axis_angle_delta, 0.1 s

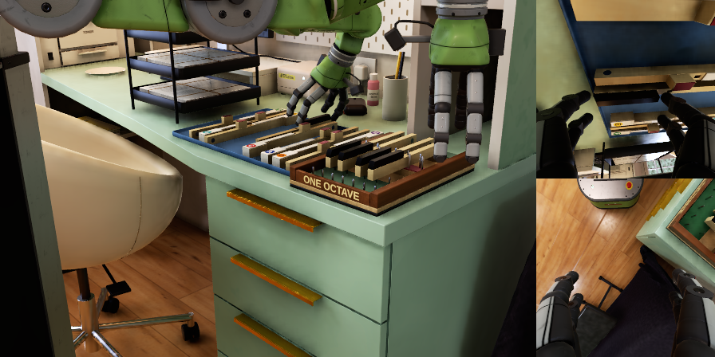R 554 94 176, 0 0 -100, 0 100 0, 126, tips 18 -74 147, 18 74 147, -18 74 147, -18 -74 147. L 298 696 42, -42 20 -88, -61 -79 11, 98, tips 18 57 146, 18 -57 146, -18 -57 146, -18 57 146. Base. Camera 472 -701 407, -19 92 -35, 98 19 -3

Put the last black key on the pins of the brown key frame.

right position: 0.0 0.0 0.0; rotation: 0.84 -0.52 -0.18 0.1
left position: 0.0 0.0 0.0; gripper: 8.6; thumb: 0.0 -0.6 0.0; index: 0.0 0.6 0.0; middle: 0.0 1.1 0.0; ring: 0.0 -1.1 0.0
base: 0.0 0.0 0.0
